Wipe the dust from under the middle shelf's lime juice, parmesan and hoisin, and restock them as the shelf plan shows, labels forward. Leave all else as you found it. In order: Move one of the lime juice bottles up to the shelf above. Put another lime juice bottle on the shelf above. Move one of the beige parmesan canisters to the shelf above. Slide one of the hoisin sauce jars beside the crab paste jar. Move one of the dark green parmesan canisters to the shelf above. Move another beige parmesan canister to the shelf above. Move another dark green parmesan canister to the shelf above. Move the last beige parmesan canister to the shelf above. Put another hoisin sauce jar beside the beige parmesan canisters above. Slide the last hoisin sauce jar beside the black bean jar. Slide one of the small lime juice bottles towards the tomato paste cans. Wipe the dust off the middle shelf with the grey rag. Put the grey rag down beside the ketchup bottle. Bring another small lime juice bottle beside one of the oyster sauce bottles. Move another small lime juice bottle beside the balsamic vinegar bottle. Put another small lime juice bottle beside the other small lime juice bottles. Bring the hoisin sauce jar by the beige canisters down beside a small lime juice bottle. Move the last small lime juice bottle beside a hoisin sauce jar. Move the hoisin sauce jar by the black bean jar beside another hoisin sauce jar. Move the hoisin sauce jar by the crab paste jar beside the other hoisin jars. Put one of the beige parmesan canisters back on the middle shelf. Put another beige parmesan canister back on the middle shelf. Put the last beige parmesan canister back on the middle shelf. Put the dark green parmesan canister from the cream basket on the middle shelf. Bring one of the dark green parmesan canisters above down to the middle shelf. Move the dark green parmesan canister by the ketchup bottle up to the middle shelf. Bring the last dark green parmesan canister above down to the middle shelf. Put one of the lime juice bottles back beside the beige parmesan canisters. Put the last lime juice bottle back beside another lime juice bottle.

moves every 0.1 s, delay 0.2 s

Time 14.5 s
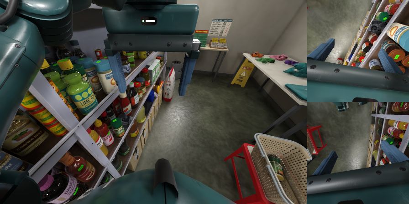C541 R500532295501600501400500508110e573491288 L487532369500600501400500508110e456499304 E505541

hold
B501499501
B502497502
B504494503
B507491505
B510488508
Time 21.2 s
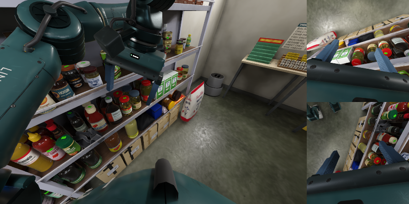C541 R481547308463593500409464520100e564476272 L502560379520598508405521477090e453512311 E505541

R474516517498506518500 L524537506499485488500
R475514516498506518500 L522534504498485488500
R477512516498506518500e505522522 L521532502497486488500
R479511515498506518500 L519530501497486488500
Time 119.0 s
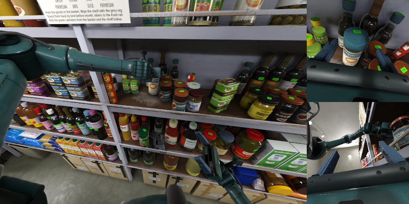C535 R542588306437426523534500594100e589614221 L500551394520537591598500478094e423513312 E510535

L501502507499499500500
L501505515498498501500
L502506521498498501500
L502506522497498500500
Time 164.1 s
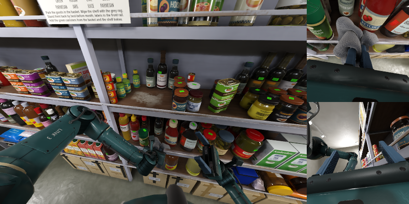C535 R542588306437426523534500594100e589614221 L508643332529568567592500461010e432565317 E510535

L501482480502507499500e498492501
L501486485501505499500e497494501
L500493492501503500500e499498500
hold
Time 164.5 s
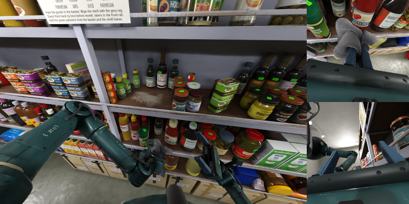C535 R542588306437426523534500594100e589614221 L508634322537565566587499452010e431561318 E510535

L501500499
hold
hold
hold
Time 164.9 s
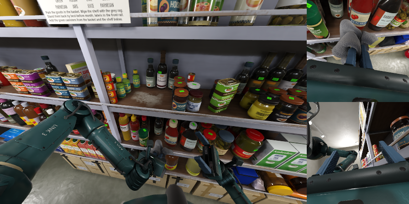C535 R542588306437426523534500594100e589614221 L508633321538565566587500451010e431561318 E510535

hold
hold
hold
hold
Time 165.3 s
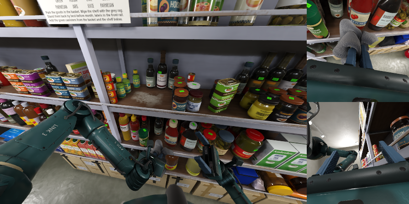C535 R542588306437426523534500594100e589614221 L508633321538565566587500451010e431561318 E510535

hold
hold
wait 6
L499491500
L498480501499499501500
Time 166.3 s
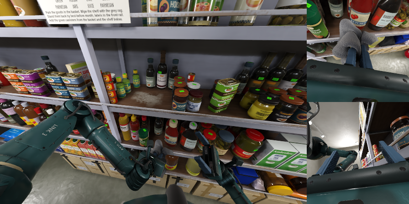C535 R542588306437426523534500594100e589614221 L508633321538565566587500451010e431561318 E510535

L497467502498498501500
L496457502498497501500
L495453502498497501500
L494451503498496501500
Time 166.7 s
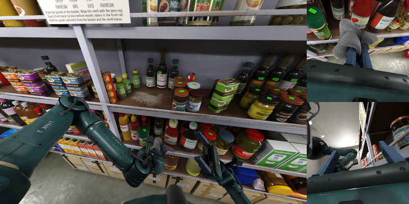C535 R542588306437426523534500594100e589614221 L507622322535566566588500453010e428552319 E510535

L494450503498496501500
L495451504499496501500
L495451505499496501500
L495451507498495502500
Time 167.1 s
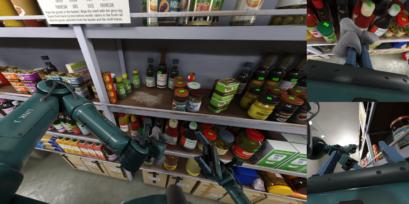C535 R542588306437426523534500594100e589614221 L505600323531569566591499458010e424537318 E510535

L495451510498495501500
L495453513498495501500
L495457519498495501500
L497462526498495501500
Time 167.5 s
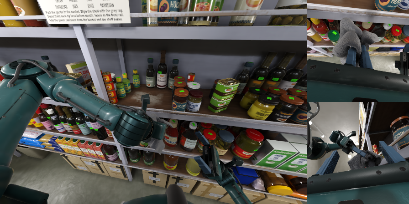C535 R542588306437426523534500594100e589614221 L502578327525571566593500464010e418523314 E510535

L498472535498495500500
L498482542499494500500e499494497
L498494547499494500500
L500503549499495500500
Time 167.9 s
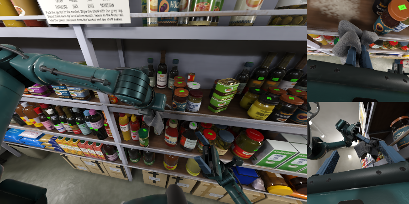C535 R542588306437426523534500594100e589614221 L501563340520574565596500471010e416518311 E510535

L500514546498495500500
L499523541498495501500
L498527531499496501500
L499526521499497500500
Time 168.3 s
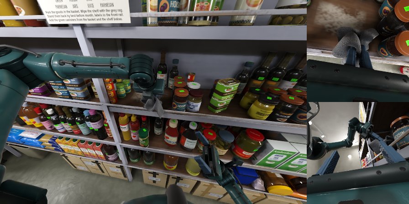C535 R542588306437426523534500594100e589614221 L500566360514576563598499479010e419523314 E510535

L504524509
L510522502
L514522501
L515521506e517507506
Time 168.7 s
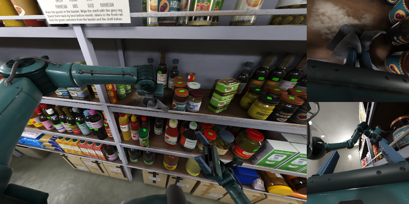C535 R542588306437426523534500594100e590614221 L501577368512577563598500482010e423528317 E510535

L512514519
L509507531500499500500
L508506539
L508506542
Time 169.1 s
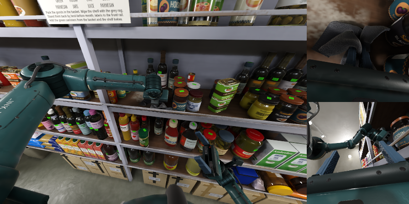C535 R542588306437426523534500594100e589614222 L507583374512576564598500482010e430531320 E510535

L507506543
L506506543
L503506540
L499506534500499500500
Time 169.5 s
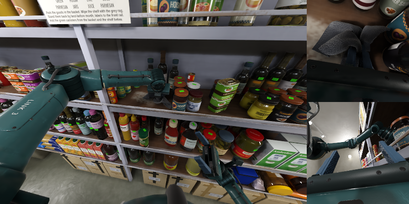C535 R542588306437426523534500594100e589614222 L510583392511576563598500482010e440535321 E510535

L489506522500497500500
L480506509500496500500e491500500
L478506492e480495500
L483506477498498501500
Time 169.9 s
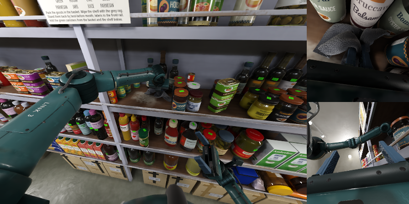C535 R542588306437426523534500594100e589614222 L507583403510576564599499485010e443536321 E510535

L487506465
L490506459
L490506456
L490506456
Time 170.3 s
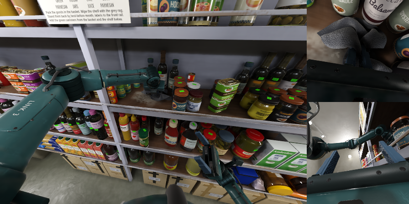C535 R542588306437426523534500594100e589614222 L502583390510575565599500486010e431533320 E510535

L491506459498499501500e481493494
L490506463
L484506475498498501500
L479506489498497501500
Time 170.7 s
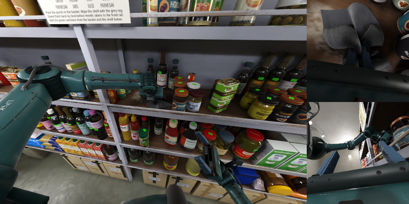C535 R542588306437426523534500594100e589614222 L499583374510575565599499486010e422530317 E510535

L481506506498496501500
L487505520
L495505532498498501500
L503506540
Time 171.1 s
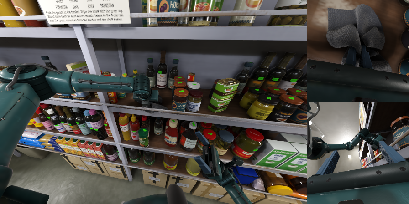C535 R542588306437426523534500594100e589614222 L493583373507576565599499489010e418531316 E510535

L507506543
L507505543
L506505543
L505506541500499500500
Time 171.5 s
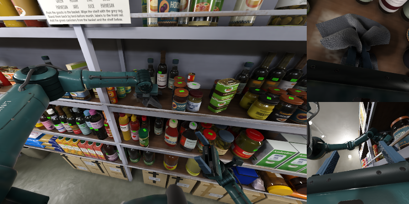C535 R542588306437426523534500594100e589614222 L494583389506577564600500490010e427533319 E510535

L498505533500498500500
L489505523500498500500e509502502
L482506509500497500500
L478506494499496500500
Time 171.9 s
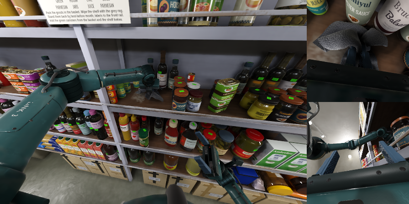C535 R542588306437426523534500594100e589614222 L494583405506576564600500491010e435535321 E510535

L481506478
L486506466
L490505459
L491505456
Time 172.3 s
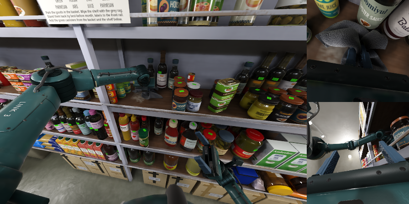C535 R542588306437426523534500594100e589614222 L488583400505576565600499494010e424534318 E510535

L491506456
L490506458498499501500e480495491
L488505464
L485506473498498501500
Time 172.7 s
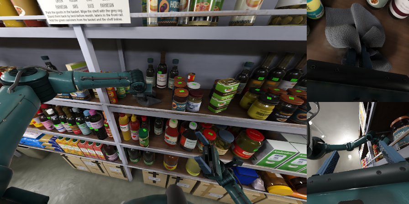C535 R542588306437426523534500594100e589614222 L484583379504575566600499494010e413531314 E510535

L481506489498497501500
L479505504498496501500
L486505519
L496506532
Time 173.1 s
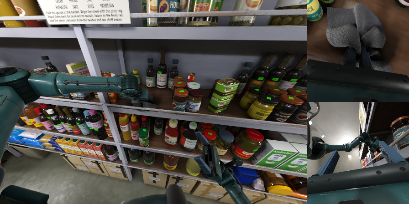C535 R542588306437426523534500594100e589614222 L478583373503576565600499497010e407531311 E510535

L503505539
L506505542499499500500
L507506543
L507505543e530504512
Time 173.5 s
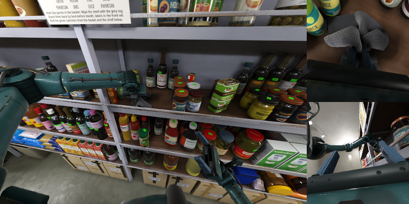C535 R542588306437426523534500594100e589614222 L477583387501576565600500498010e414533315 E510535

L507505542e532504511
L505505540500499500500
L497505532500496500500
L488506521500493500500
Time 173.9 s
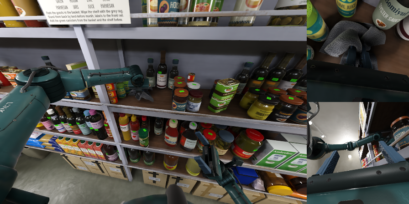C535 R542588306437426523534500594100e589614222 L480583405501577564600500499010e427535319 E510535

L482506507500491500500
L479505497499491501500
L485505495
L493506497
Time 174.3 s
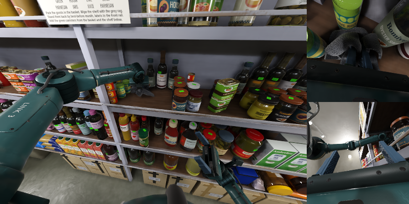C535 R542588306437426523534500594100e589614222 L476583412496576565600499508010e429535320 E510535

L496506499499498501500
hold
hold
hold
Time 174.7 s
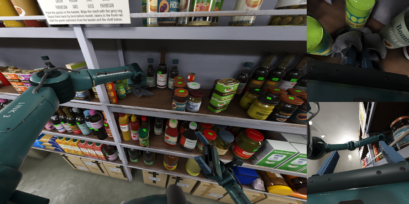C535 R542588306437426523534500594100e589614222 L474583411493576565599499511010e428535319 E510535

hold
L499503500499500500500
L500502497500500500500
L498502483500500500500
L495503467
L493503458e470491489
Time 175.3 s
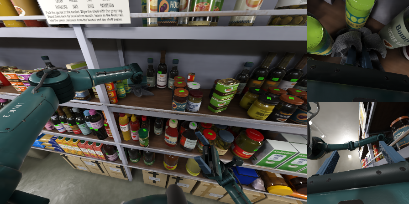C535 R542588306437426523534500594100e589614221 L474583409494575566599499510010e425535318 E510535

L492503457
L492504457
L493504457
L494504458
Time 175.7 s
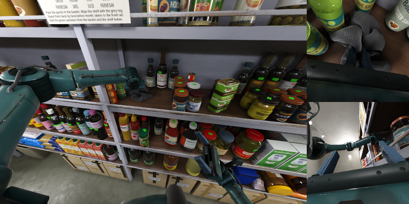C535 R542588306437426523534500594100e589614222 L472583392494575566600499510010e412532313 E510535

L498504462498501501500
L510504471498504501500
L524504480498508500500
L536504486498511500500e515498508
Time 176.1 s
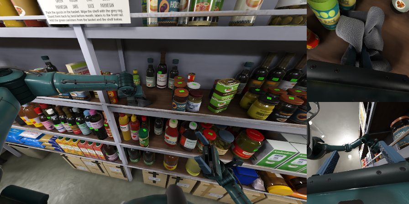C535 R542588306437426523534500594100e590614222 L471583376495575566600499508010e406531310 E510535

L542504488499514500500e521497510
L545504488499515500500e522498510
L543502489499515500500
L534496491499512500500
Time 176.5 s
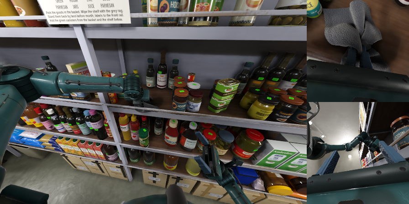C535 R542588306437426523534500594100e589614222 L487583370506575566600500491010e414530314 E510535

L524488494499508500500
L513475497500505500500
L504464499
L500463496
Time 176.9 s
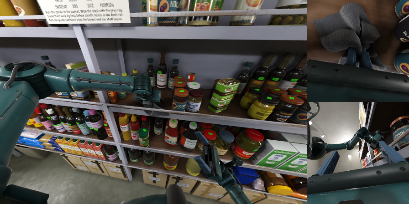C535 R542588306437426523534500594100e589614221 L500577367516575564597500477010e419527315 E510535

L500468490501500500500
L501479479503498500500
L501488468505497499500e499487495
L501493458506496499500
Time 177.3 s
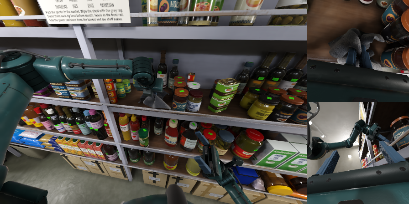C535 R542588306437426523534500594100e589614221 L500565364515574565597500477010e418521313 E510535

L500496451506496499500
L501497449506496499500
L502499450506495500500
L502506456506497500500
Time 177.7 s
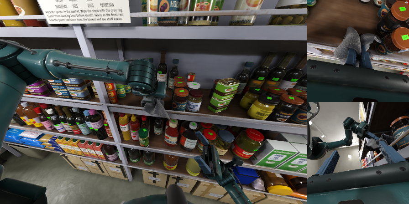C535 R542588306437426523534500594100e590614221 L501561344513568573599499483010e420515312 E510535

L502514464505499499500
L501525474503502500500
L502533482501505500500
L502539488500506500500e511517509
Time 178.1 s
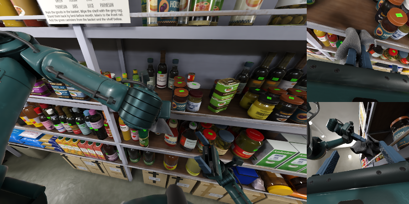C535 R542588306437426523534500594100e589614221 L502565326512561578599499485010e430515315 E510535

L502541492500507500500
L502541493500508500500
L503542493500509500500
L503542493500509500500
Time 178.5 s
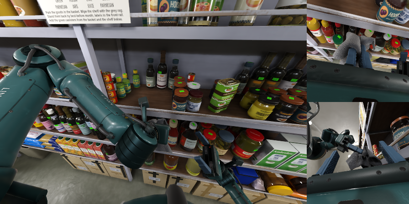C535 R542588306437426523534500594100e589614221 L503583321520560577597499476010e434524318 E510535

L502541493500509501500
L502541493500509501500
L502541493500508500500
L502541493500508500500
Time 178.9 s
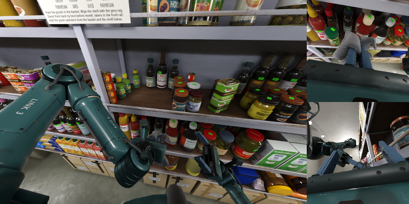C535 R542588306437426523534500594100e589614221 L504601318529560574593500463009e437536321 E510535

L503540493499509500500e493536498
L502536494499508500500e483541495
L501529496500506500500e480538493
L501516497
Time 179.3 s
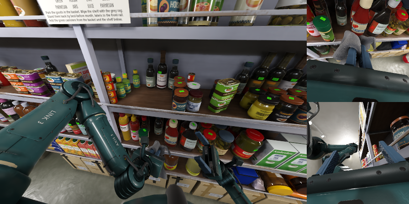C535 R542588306437426523534500594100e589614221 L505620315538561570588500452009e434552320 E510535

hold
L500500500500501500500
hold
hold
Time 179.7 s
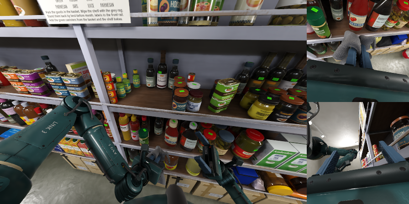C535 R542588306437426523534500594100e589614221 L505625314540560569586500449009e432557319 E510535

hold
hold
hold
hold
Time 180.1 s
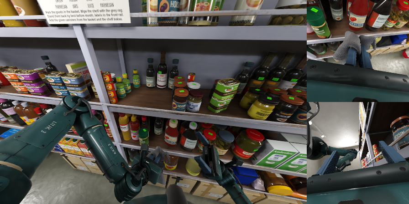C535 R542588306437426523534500594100e589614221 L505625314541560569586500449009e431557319 E510535

hold
hold
hold
hold
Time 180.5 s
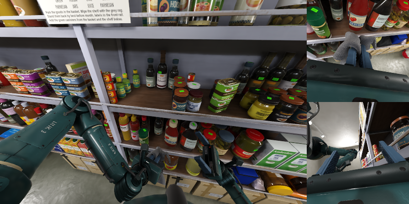C535 R542588306437426523534500594100e589614221 L505625314540560569586500449009e431557319 E510535

hold
hold
hold
hold
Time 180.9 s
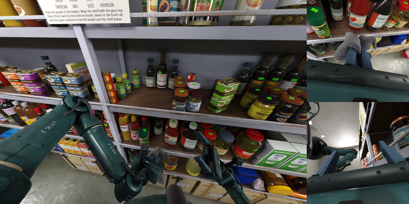C535 R542588306437426523534500594100e589614221 L505625314540560569586500449009e431557319 E510535

hold
hold
hold
hold
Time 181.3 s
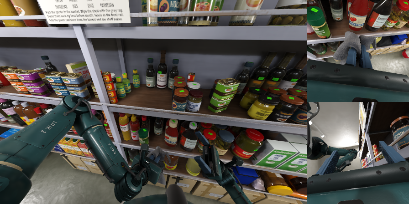C535 R542588306437426523534500594100e589614221 L505625314540560569586500449009e431557319 E510535

hold
hold
hold
hold
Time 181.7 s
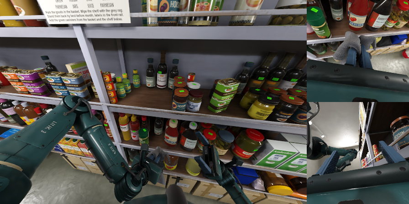C535 R542588306437426523534500594100e589614221 L505625314540560569586500449009e431557319 E510535

hold
hold
L500504509499498500500e493504498
L501510520498496501500e488509496
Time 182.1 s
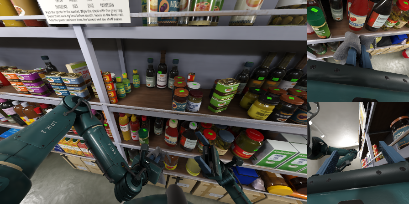C535 R542588306437426523534500594100e589614221 L505625314540560569586500449009e431557319 E510535

L501517532497493501500e493507497
L501522541496490502500e499505499
L502524545495489502500e506504500
L502525546494489502500e510503501
